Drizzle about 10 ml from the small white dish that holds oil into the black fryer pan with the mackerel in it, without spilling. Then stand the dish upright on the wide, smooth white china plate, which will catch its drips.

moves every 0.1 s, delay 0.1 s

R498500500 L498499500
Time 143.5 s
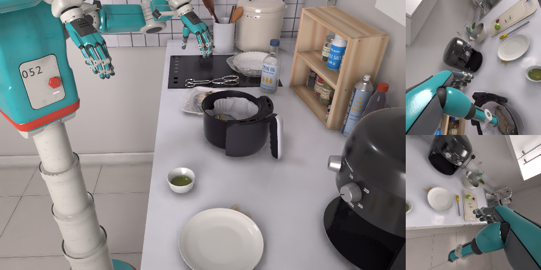C536 R451571403500600500573500432064t510492581i514569582m503570583r492570580l481569568e397538380 L497584455500600500427500568064t510508581i514431582m503430583r492430580l481431568e462579506

R498502500 L498502500
R498508500e504514498 L498508501e501511498
R498516500e505525497 L497516501e502521497
R498523500e505530497 L498523500e502527497
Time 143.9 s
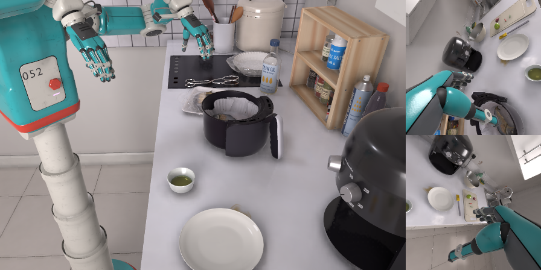C536 R451574403500600500573500432064t510492581i514569582m503570583r492570580l481569568e398540379 L497587455500600500427500568064t510508581i514431582m503430583r492430580l481431568e462581506

R498527500e505530497 L498527500e501530497
R498525500e504528497 L498525500e501528497
R498521500e504526498 L497521500e501524498
R498519500e503524499 L497519501e501521498
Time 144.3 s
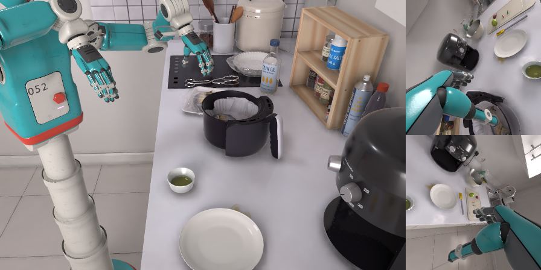C536 R451585403500600500573500432064t510492581i514569582m503570583r492570580l481569568e399552378 L497598455500600500427500568064t510508581i514431582m503430583r492430580l481431568e463594504

R497521500e503525499 L498520501e501522498
R498519500e503524499 L498518500e502520498
R498512500e503520500 L498512500e503514499
Re502511501 Le502506499
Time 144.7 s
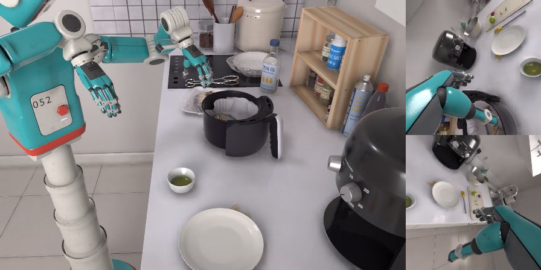C536 R451593403500600500573500432064t510492581i514569582m503570583r492570580l481569568e400565377 L497607455500600500427500568064t510508581i514431582m503430583r492430580l481431568e464605503

hold
hold
hold
hold
L500504495498503499500
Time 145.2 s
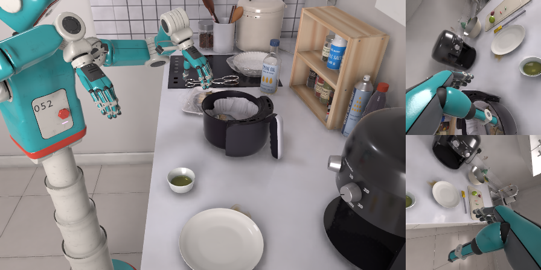C536 R451593403500600500573500432064t510492581i514569582m503570583r492570580l481569568e400565377 L497607455500600500427500568064t510508581i514431582m503430583r492430580l481431568e464605503

L501510490496506497500
L499516485494508496500
L495522482493510495500
L489531479491513494500
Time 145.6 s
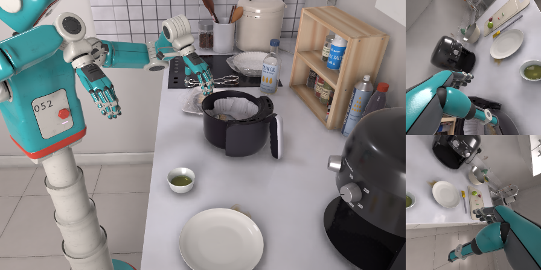C536 R451593403500600500573500432064t510492581i514569582m503570583r492570580l481569568e400565377 L497612450504600493434508574064t510508581i514431582m503430583r492430580l481431568e462613501

L483538479491514493500
L478541480491514494500
L476543483491513494500
L475545486491513494500
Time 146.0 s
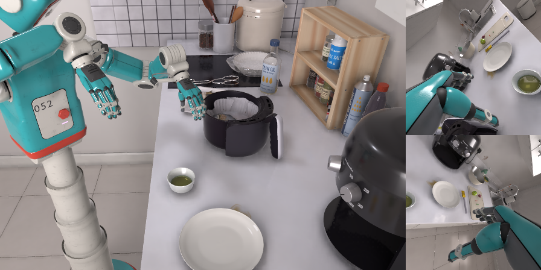C536 R451593403500600500573500432064t510492581i514569582m503570583r492570580l481569568e400565377 L492626442509598480449522583064t510508581i514431582m503430583r492430580l481431568e454625500

L475545490491512494500
L479539493493510496500
L485531496495508497500
L491519498497505498500
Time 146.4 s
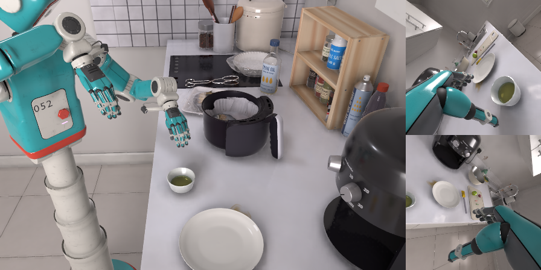C536 R451593403500600500573500432064t510492581i514569582m503570583r492570580l481569568e400565377 L482645437512593466466536587064t510508581i514431582m503430583r492430580l481431568e438635500

L495508499
L497502500
hold
hold
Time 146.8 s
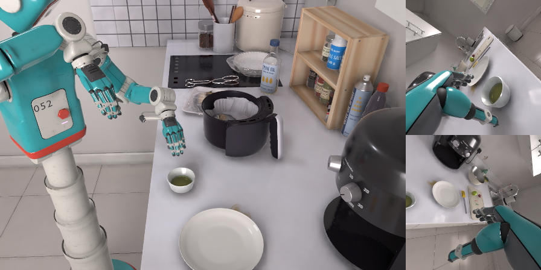C536 R451593403500600500573500432064t510492581i514569582m503570583r492570580l481569568e400565377 L480650436512592463470539587064t510508581i514431582m503430583r492430580l481431568e434636500

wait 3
L498499500
L497499500
hold
L498499500
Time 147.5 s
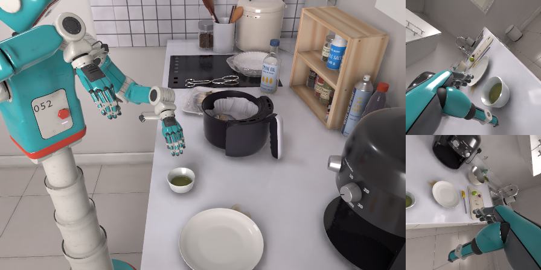C536 R451593403500600500573500432064t510492581i514569582m503570583r492570580l481569568e400565377 L480650436512592463470539587064t510508581i514431582m503430583r492430580l481431568e434636500

hold
L499501500t500495501i500504501m500505500r500505500l500503502
L499510498i500505501
L498520496t500494500i500506500m500505500r500505500l500504502
L499527494t500495500i500504500m500505500r500505500l500504502
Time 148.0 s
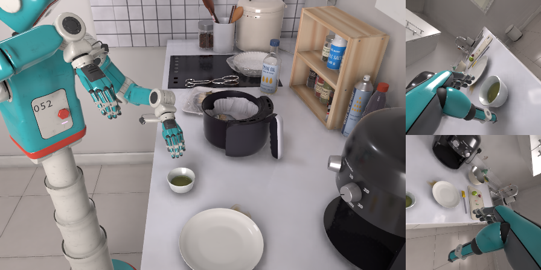C536 R451593403500600500573500432064t510492581i514569582m503570583r492570580l481569568e400565377 L480653436512592463470539587059t510503582i514435583m503434583r492434580l481434569e434636500

L500528494t500496500i500504500m500505500r500505500
L501524494t500495500i500505500m500505500r500505500l500502501
L501519494500501499500t500495500m500505500r500505500l501504501
L500514495t500495500i500504500m500505500r500505500l501504501
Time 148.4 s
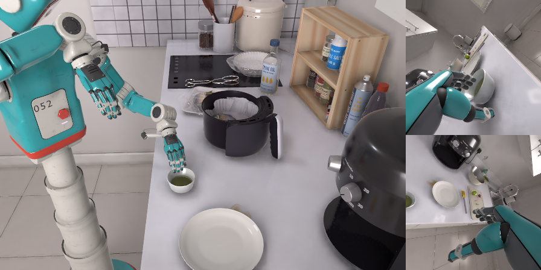C536 R451593403500600500573500432064t510492581i514569582m503570583r492570580l481569568e400565377 L481664433512592463471539587048t510498582i514441583m503440583r492440580l481437571e433639497

L499509497t500495500i500504500m500505500r500505500
Lt500495500i500505500m500505500r500505500l500507501
Lt500496500m500505500r500505500
L499499500t500496500i500505500m500505500r500505500
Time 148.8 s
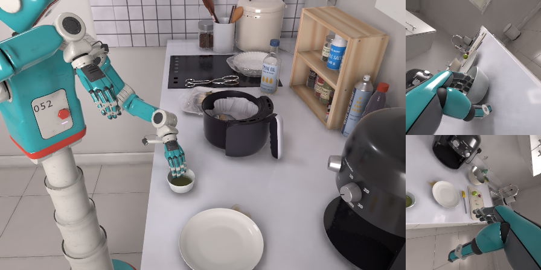C536 R451593403500600500573500432064t510492581i514569582m503570583r492570580l481569568e400565377 L481668432513592463471539587037t510492582i514446583m503446583r492446580l482444572e433639495

Lt500496500i500505500m500505500r500505500l500504500
Lt500496500i500505500m500505500r500505500
Lt500496500i500505500m500505500r500505500l500503500
Lt500496500i500505500m500505500r500505500l500503500
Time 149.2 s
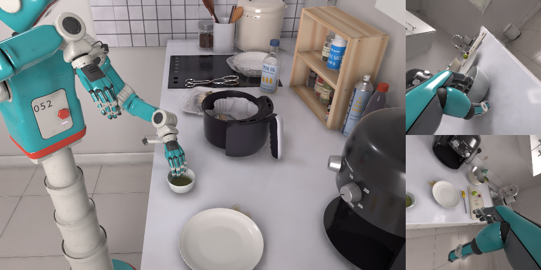C536 R451593403500600500573500432064t510492581i514569582m503570583r492570580l481569568e400565377 L481668432513592463471539587026t510488582i514451583m503452583r492452580l482449572e433639495

Lt500496500i500506500m500505500r500505500l500503500
Lt500495500i500506500m500505500r500505500l500504500
Lt500495500i500506500m500505500r500505500l500504500
Lt500495500i500501500m500505500r500505500l500504500
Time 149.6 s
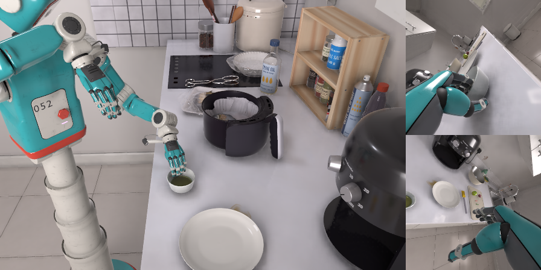C536 R451593403500600500573500432064t510492581i514569582m503570583r492570580l481569568e400565377 L481668432513592463471539587016t510483582i514457583m503458583r492458580l482453572e433639495

Lt500495500m500505500r500505500l500505500
Lt500495500m500505500r500505500l500506500
Lt500495500m500505500r500506500l500506500
Lt500495500m500505500r500505500l500506500
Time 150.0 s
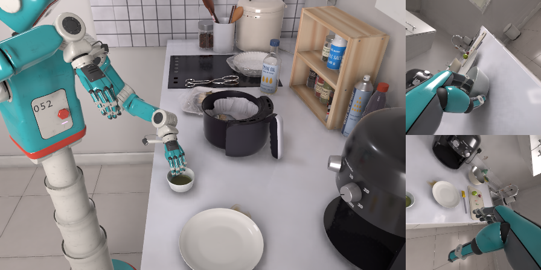C536 R451593403500600500573500432064t510492581i514569582m503570583r492570580l481569568e400565377 L481668432513592463471539587006t510476582i514458583m503464583r492464581l482460573e433639495

Lt500495500l500506500
Lt500494499i500503499m500501499l500506499
Lt501489495i500507498m500503498r500503499
L499496500t502482490i500511496m500506496r501504498l500502500
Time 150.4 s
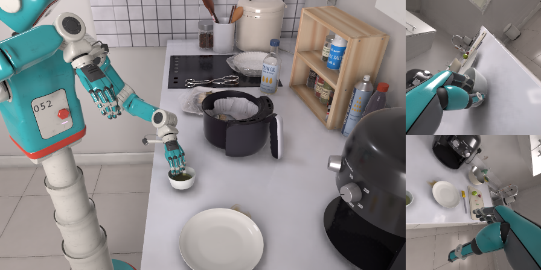C536 R451593403500600500573500432064t510492581i514569582m503570583r492570580l481569568e400565377 L481668432513592463471539587002t511473583i514459583m503466583r492467581l481466572e433639495

L498490500t502479488i499512495m501508495l501500500
L499481501500497500500t500484492i499509497m501506497l501501500
L501473504500493500500t498488494r500501499l501502499e497501499
L502470507500489500500
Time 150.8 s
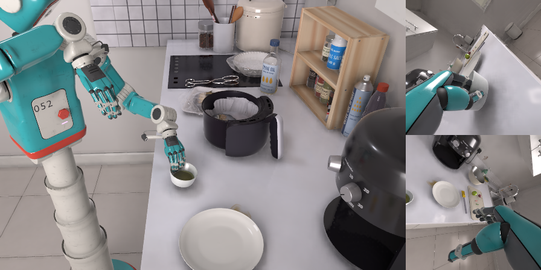C536 R451593403500600500573500432064t510492581i514569582m503570583r492570580l481569568e400565377 L482661432514592464467539586000t513471581i513460582m504467582r492469580l482467572e432639496

L503472508500486500500t497486493i501510496
L503481506500489500500t498483492i501511496m500506497
L501492503t498481490
L499498501499499499500r500502499
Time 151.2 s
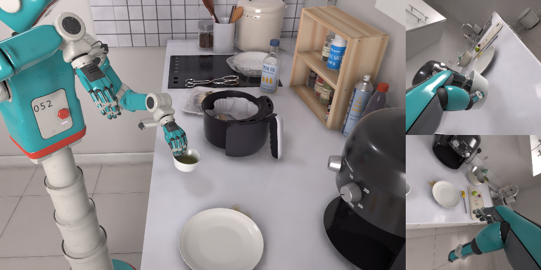C536 R451593403500600500573500432064t510492581i514569582m503570583r492570580l481569568e400565377 L483653435519592466455538581000t513472581i514461582m504468583r492469579l482467572e431640495

Lm499506496
Ll501501500
hold
hold
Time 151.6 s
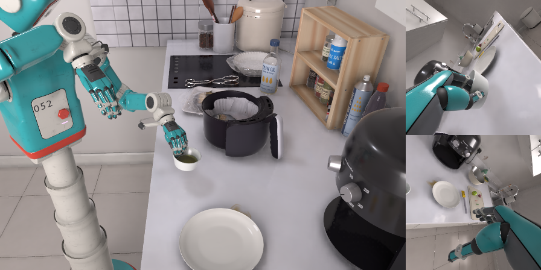C536 R451593403500600500573500432064t510492581i514569582m503570583r492570580l481569568e400565377 L483653435519592466455540580000t513472581i515461583m504468582r491469579l483467572e430640495

Lt496481490r501503499l500502499
hold
hold
hold
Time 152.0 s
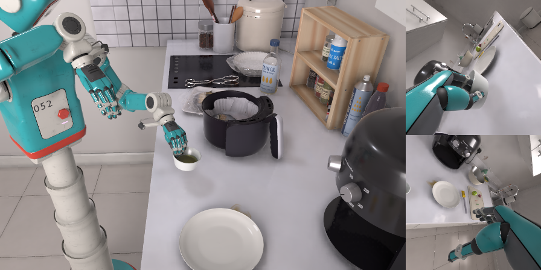C536 R451593403500600500573500432064t510492581i514569582m503570583r492570580l481569568e400565377 L483653435519592466455539580000t513472582i515461583m504468582r492470580l483467572e430640495

hold
hold
hold
Lt495481489m499505497r501503498l501501500
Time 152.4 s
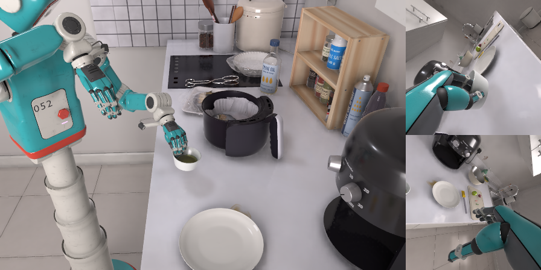C536 R451593403500600500573500432064t510492581i514569582m503570583r492570580l481569568e400565377 L483653435519592466455539580000t513472582i515461583m504468582r492470580l483467572e430640495

hold
hold
hold
hold
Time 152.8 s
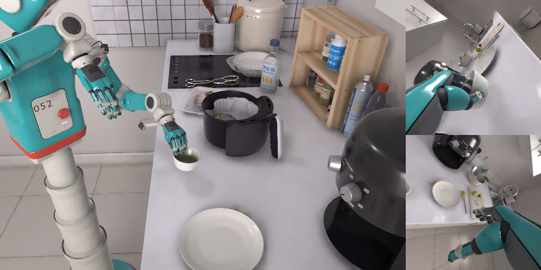C536 R451593403500600500573500432064t510492581i514569582m503570583r492570580l481569568e400565377 L483653435519592466455539580000t512472581i515461583m502468582r492469579l483467572e430640495

Lt494482490m502504498l501502499
hold
hold
hold
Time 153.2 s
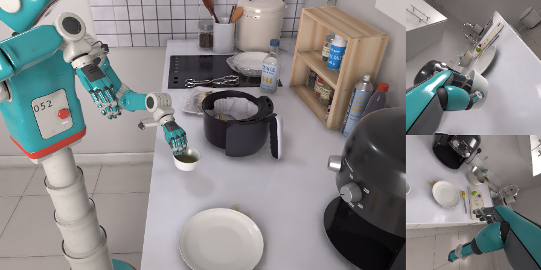C536 R451593403500600500573500432064t510492581i514569582m503570583r492570580l481569568e400565377 L483653435519592466455539580000t512472581i515461583m504468582r492469579l484467572e430640495

hold
hold
Li498511495l500501499
hold
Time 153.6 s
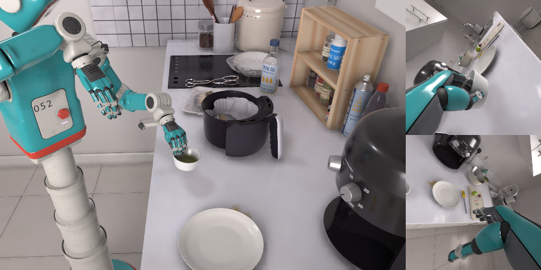C536 R451593403500600500573500432064t510492581i514569582m503570583r492570580l481569568e400565377 L483653435519592466455539580000t512472581i514461583m504468583r492470579l483468572e430640495

L499497500
L503490502501498500500
L508481504501495499500t494482490l499499500
L512471507501493498500
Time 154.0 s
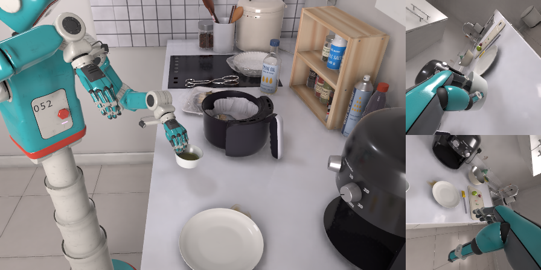C536 R451593403500600500573500432064t510492581i514569582m503570583r492570580l481569568e400565377 L485649436521592467452539579000t511472581i512461582m504468583r492470579l483468571e432640495

L515463510501491498500
L519458515501488498500
L522456519501486498500
L524460525501484498500
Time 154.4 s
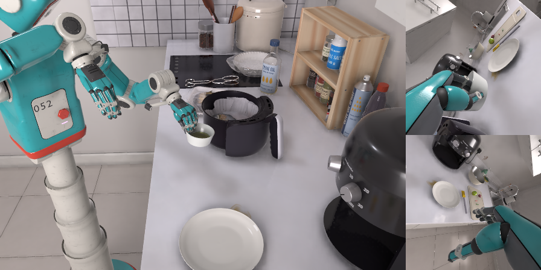C536 R451593403500600500573500432064t510492581i514569582m503570583r492570580l481569568e400565377 L493634441527592472443539572000t511472581i512461582m504468583r492470579l482467571e439638495

L525466530502482497500
L524475536504482496500
L521485540507483496500
L517494542510485497500
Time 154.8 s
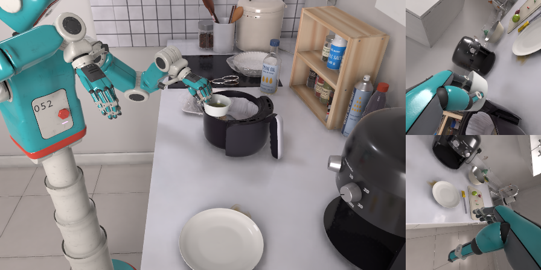C536 R451593403500600500573500432064t510492581i514569582m503570583r492570580l481569568e400565377 L504622455536592484428539557000t511472581i512461582m504468583r492470579l482467571e448632496

L514500542513488497500
L512505543516489496500
L510508543517490495500
L508511544517491495500
